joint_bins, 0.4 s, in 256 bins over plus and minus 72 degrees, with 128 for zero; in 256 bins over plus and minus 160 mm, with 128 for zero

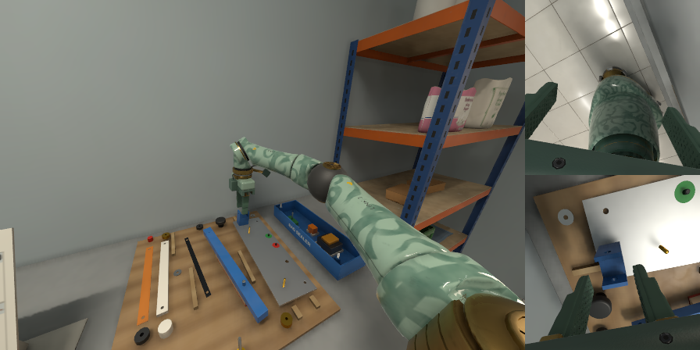R joints 118 44 -95 53 -121 115 -101, 665 -417 89, 2 5 -100, -95 33 0, 43. L joints 63 96 -36 144 142 -116 118, 330 350 63, -7 -1 -100, 49 -87 -3, 110. Torso joints 153. Base. Head -46 20. Camera 221 -67 423, 65 -67 -35, -72 -70 0

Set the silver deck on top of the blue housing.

121 131 133 130 132 120 132 99 128 128 128 128 128 128 128 255 128 128 128 128 128 128
